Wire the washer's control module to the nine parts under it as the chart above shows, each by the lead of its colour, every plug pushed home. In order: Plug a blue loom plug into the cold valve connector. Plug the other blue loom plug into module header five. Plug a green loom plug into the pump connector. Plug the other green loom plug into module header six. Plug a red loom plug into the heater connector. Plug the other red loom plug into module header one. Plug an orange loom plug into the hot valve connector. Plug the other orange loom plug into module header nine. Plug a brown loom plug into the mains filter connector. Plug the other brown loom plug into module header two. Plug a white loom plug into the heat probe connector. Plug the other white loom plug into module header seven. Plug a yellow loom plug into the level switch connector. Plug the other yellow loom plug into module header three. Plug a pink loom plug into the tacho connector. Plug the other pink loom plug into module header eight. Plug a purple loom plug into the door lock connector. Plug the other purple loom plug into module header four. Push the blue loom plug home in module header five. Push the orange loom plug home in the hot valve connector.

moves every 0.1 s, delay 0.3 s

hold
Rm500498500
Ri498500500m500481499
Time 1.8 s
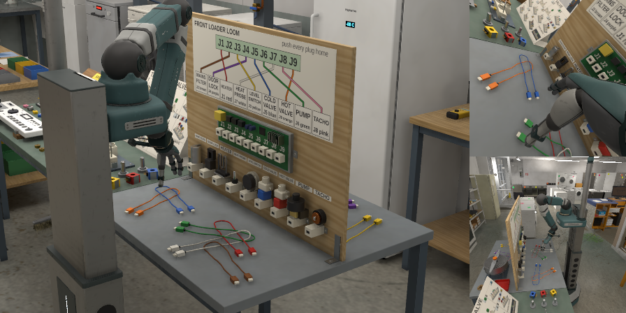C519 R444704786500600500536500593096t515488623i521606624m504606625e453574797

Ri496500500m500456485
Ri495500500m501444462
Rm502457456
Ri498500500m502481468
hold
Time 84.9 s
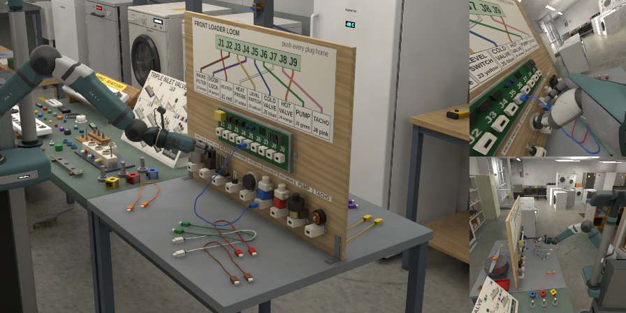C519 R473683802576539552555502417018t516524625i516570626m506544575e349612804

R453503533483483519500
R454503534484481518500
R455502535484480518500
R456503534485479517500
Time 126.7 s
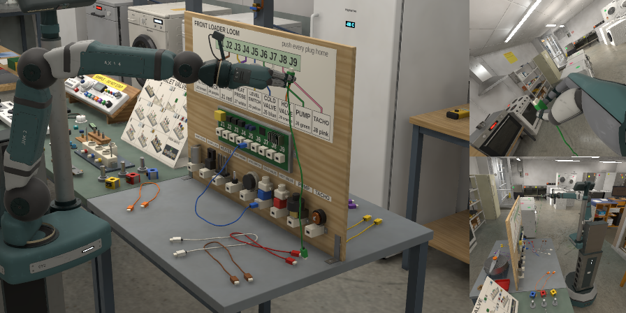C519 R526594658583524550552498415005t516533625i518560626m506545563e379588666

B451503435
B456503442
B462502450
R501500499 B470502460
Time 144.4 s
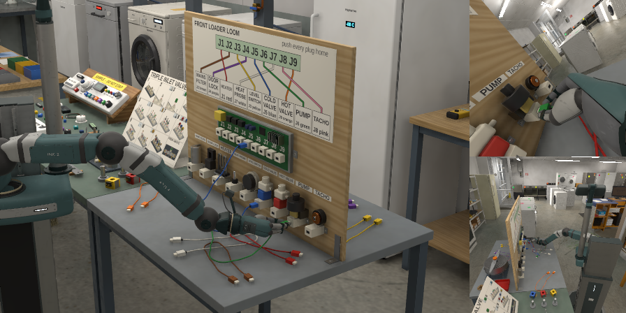C519 R535727747581517557557505418004t513533624i515560626m507545563e407664743

hold
R501499502
hold
Rt506529488i506471486
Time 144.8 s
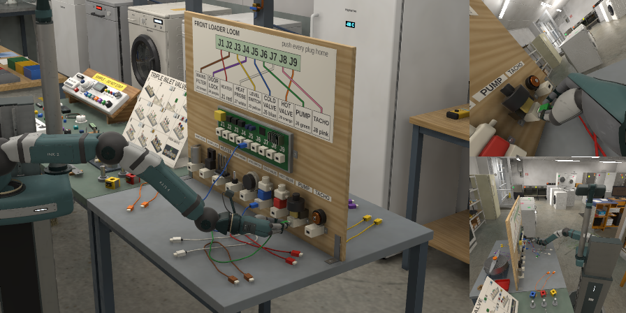C519 R535727747581516557557505418004t513533624i515560626m507545563e407664743

R501499503t507538480i508462478
R501500504t508539480i509461478
R502500505i508461477
R503500506
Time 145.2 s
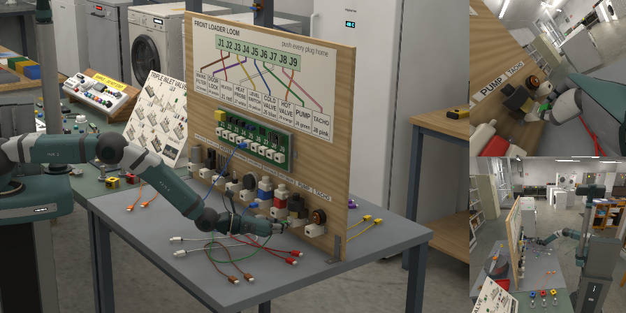C519 R535727747581516557557505418004t512534624i516560626m507545563e407664744

R504500507500499500500
R505500508
R506501508
R506500509
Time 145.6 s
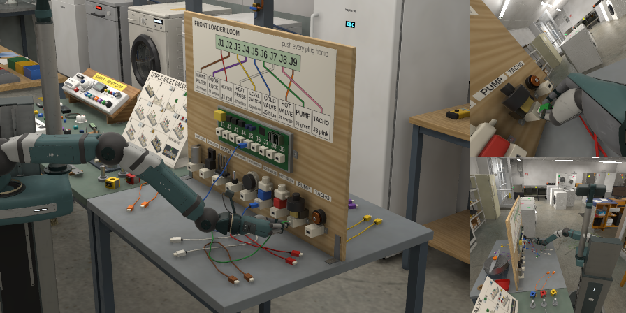C519 R535727747581516557557505418003t511535624i516560626m507545563e407665744

R506500509500499500500
R506501508
hold
hold
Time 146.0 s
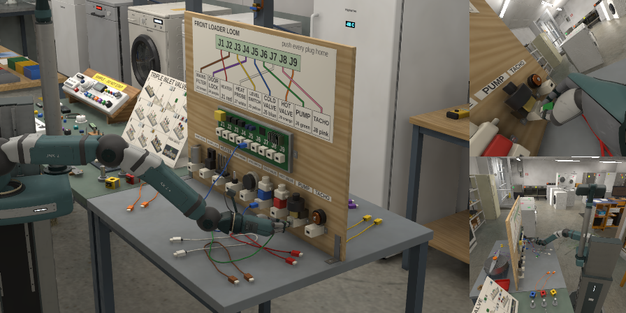C519 R536727748580516558558505418002t509536623i517560626m507545563e407666744

R505502506t513540478i508458474
R505503506t514541477i509457473
R507503507t514542477i509456472
R509503509
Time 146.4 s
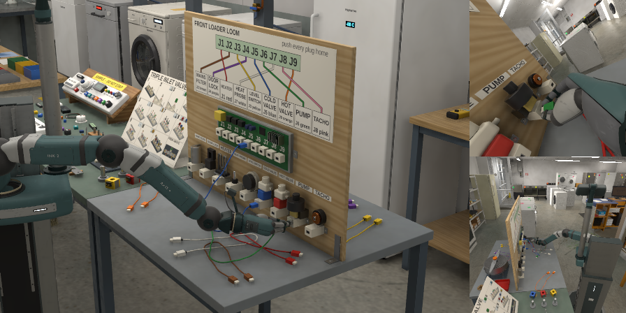C519 R536727749580516558558505419001t507536623i517559626m507545563e408667744

hold
hold
hold
hold
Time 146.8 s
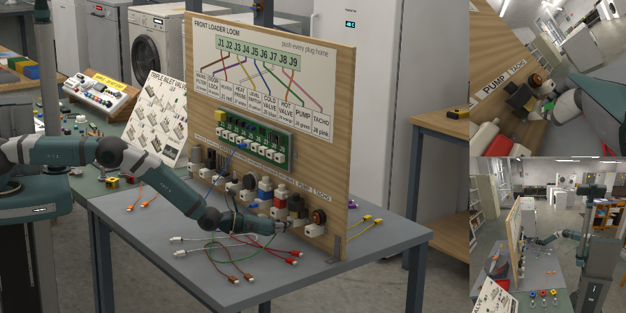C519 R536727749580516558558505419001t505537622i516559625m507545563e408668744

R504502507
R499502506t523532486i506468480m500500499
R495500501t526521494i502488494
R495495494500501499500t510504500i496515514
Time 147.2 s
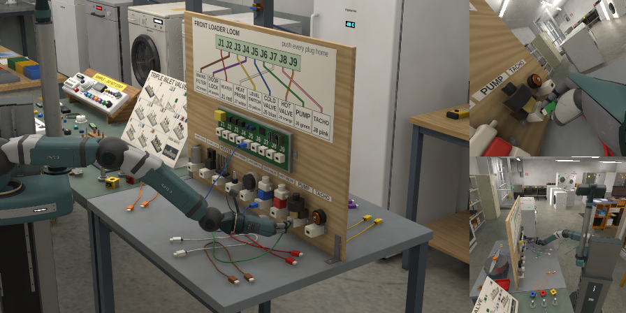C519 R537727748580516558558505418000t495542619i518552624m506545563e408669744

R493500491t508499502i496517514
R496501495t507499502
Rt506497502m500498499
Rt505496503i498512507
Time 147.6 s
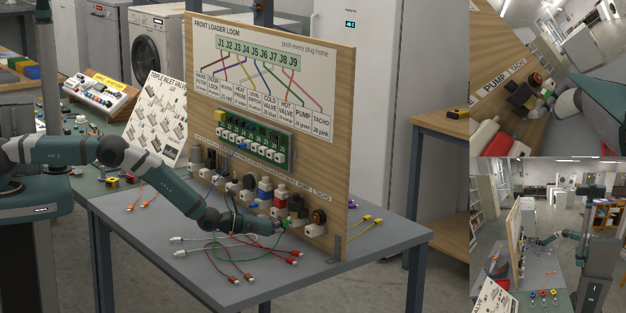C519 R536727749580516558558505419000t509558615i522524609m506547563e408667745

Rt505496503 B500500500
Rt505496503
Ri498511507
hold
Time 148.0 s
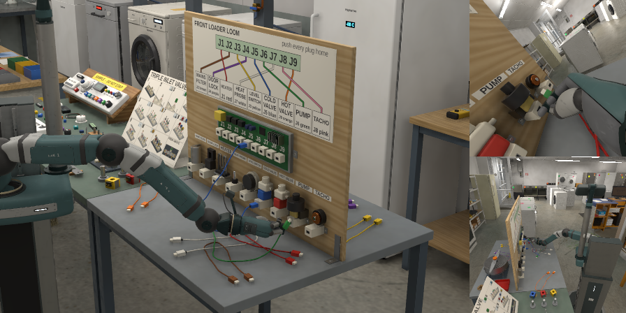C519 R535728748581516557557505418000t511557616i521528613m506547564e407666744

Rt505485506i496518510m500497510
R499499500t505486506i496518509
R493498496500501500500t505489505i497516507
R487497491t506485505i498518506m500500502
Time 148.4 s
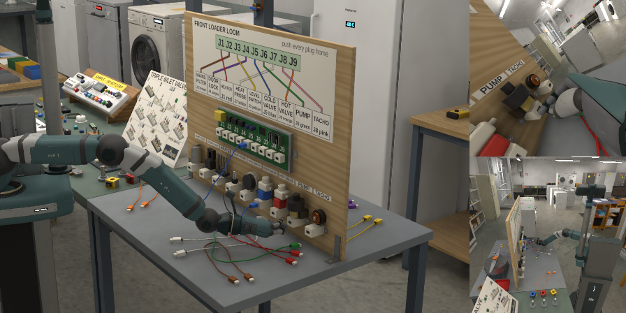C519 R535728748581516557557505418000t510555618i520533617m506546564e407666744

R485498488499501501500t505474504i497532505m500500501
R486500489498501502500i498531505
R491500494
Rt502493500
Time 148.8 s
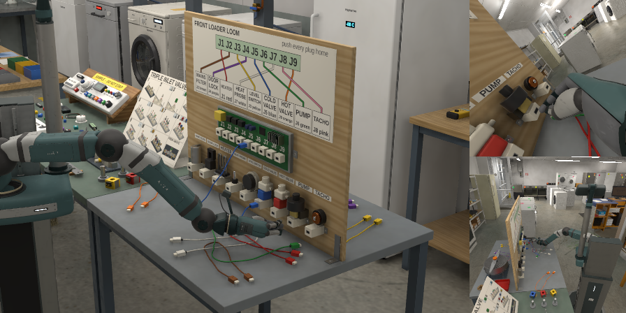C519 R532727746581516556556505418000t508549621i519540620m506543574e407662743

R499500500500500500500i499502500
hold
R499500499499500500500
R492504493495500505500
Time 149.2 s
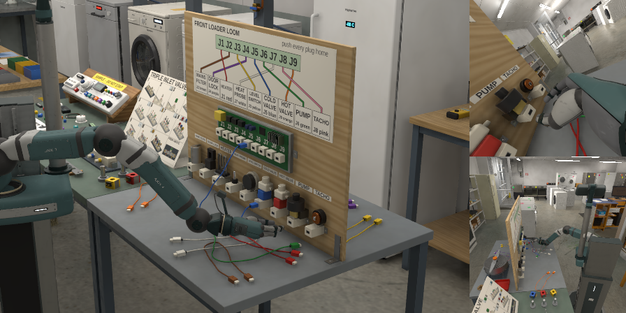C519 R528727743581518555555504417017t513524624i517570625m506543575e406658742

R483509485490500510500t501500500i499500500
R479511481487500512500
R480511483488499511500
R488508490492499508500
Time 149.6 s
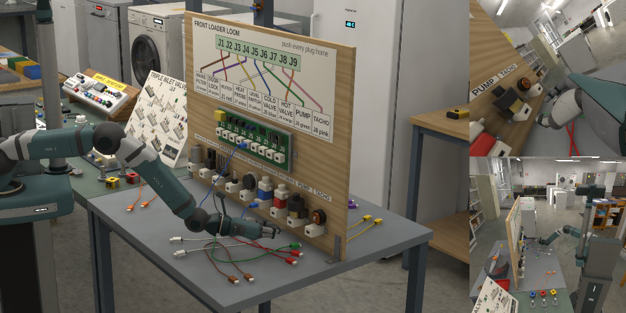C519 R526729741580525554555503417018t514524624i516570625m506543575e406656741

R496503496
R499500499
hold
R501500500
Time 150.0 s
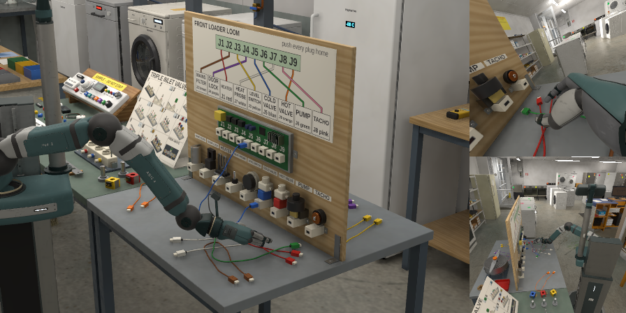C519 R519734735575543550556499417018t515524624i515570625m506543575e404649738

R511503503
R523506507501499500500
R533509510501499499500
R537511511501498499500
R535514512501498500500
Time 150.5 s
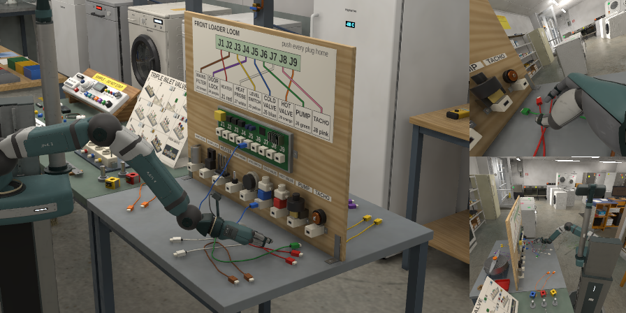C519 R521734735575544550556499417018t515524624i515570625m506543575e404650738

R529517512
R519515509501499500500
R510511505
R503507502
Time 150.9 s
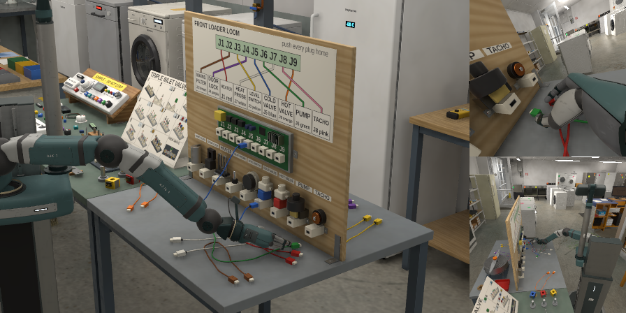C519 R536739740574543552558500419018t515524624i515570625m506543575e407669741

R501503501500500499500
Rm500501500
R500501500
hold
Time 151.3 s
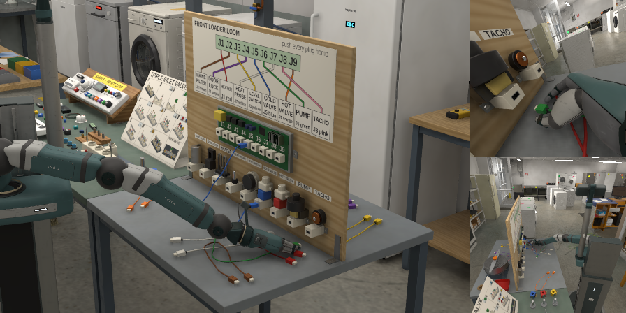C519 R541744743573542554559500419018t515524624i515570625m506543575e407684742

hold
Ri499500500
hold
Rt501505500i500495500
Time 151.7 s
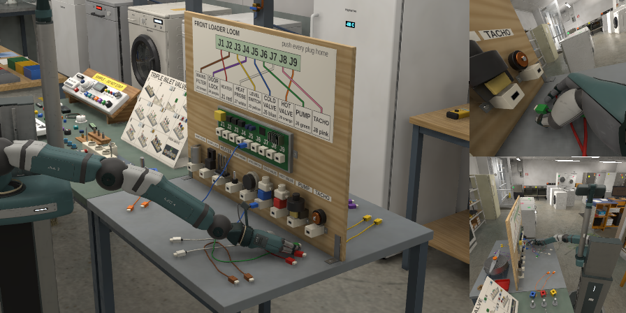C519 R541744743573542554559500419018t515524624i515570625m506544574e407684742

Rt500505500
Rt500505500i500495500
Rt500504500i500495500
Rt500504500i500495500
